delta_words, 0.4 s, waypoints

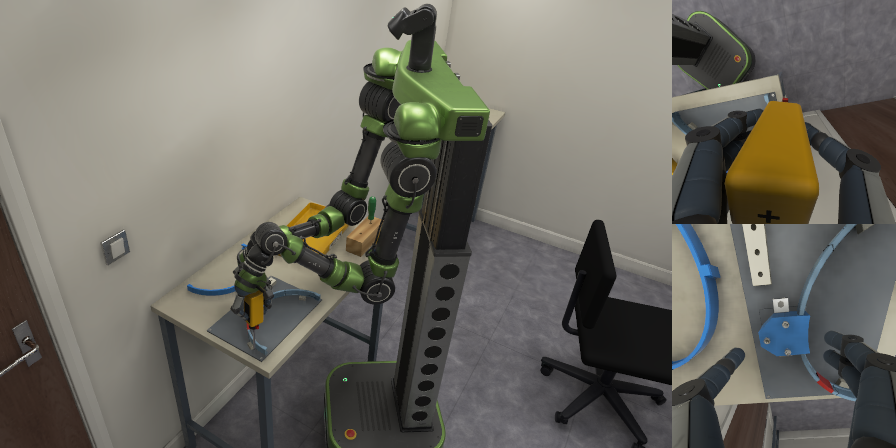R -236 1191 1333, 0 100 0, 85 0 -53, 87, tips 0 -53 146, 12 52 146, -12 52 146. L -192 1040 1069, 0 100 1, -76 1 -65, 35, tips 0 24 143, 12 -28 146, -12 -28 147. Base. Camera 2132, 2 57 82, 100 -4 0

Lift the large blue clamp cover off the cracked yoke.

R left 1 down 3 cw 1t500500500i500500500m500500500 L right 2 up 1 near 21 ccw 2 close 15t500463480i500534486m500535486 B500500500
